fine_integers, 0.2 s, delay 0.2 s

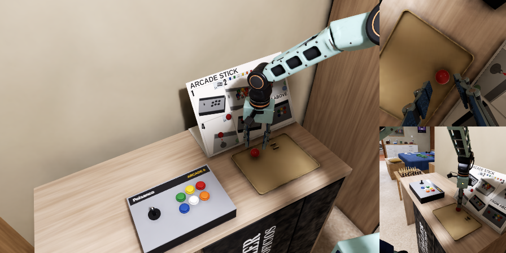R 546 170 76, -1 0 -100, 45 89 0, 48. Base. Camera -114 461 817, 74 -6 -67, -17 -98 -10
54566,16984,7611,-7210,-30517,27,4842,0,0,0

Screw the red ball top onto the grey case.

54550,16970,6342,-7229,-30529,22,4842,0,2,0
